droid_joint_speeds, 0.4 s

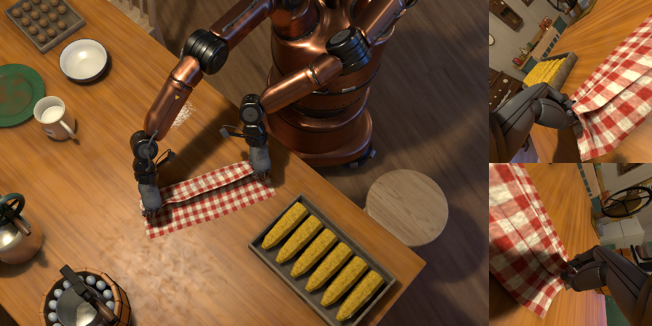R joints 35 63 -15 45 -136 -34 84, 600 -569 836, 11 -26 -96, 95 31 2, 0, tips 15 37 102, 18 49 106, 4 46 104, -11 42 103. L joints -34 86 28 60 86 -67 -66, 502 -263 839, 6 -7 -100, -95 -31 -4, 0, tips 10 -33 103, 20 -41 105, 3 -40 104, -11 -39 103. Torso joints 98. Camera 1134 -296 2418, -39 0 -92, 3 100 -1

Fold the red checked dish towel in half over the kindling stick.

[0.00, 0.00, 0.00, 0.00, 0.00, 0.00, 0.00, 0.45, -0.003, -0.061, 0.007, 0.001, 0.055, 0.004, 0.000, 0.045, 0.002, 0.001, 0.054, -0.001, 0.00, 0.00, 0.00, 0.00, 0.00, 0.00, 0.00, 0.47, -0.001, 0.063, 0.007, 0.001, -0.067, 0.006, 0.002, -0.049, 0.002, -0.001, -0.053, -0.003, 0.000]
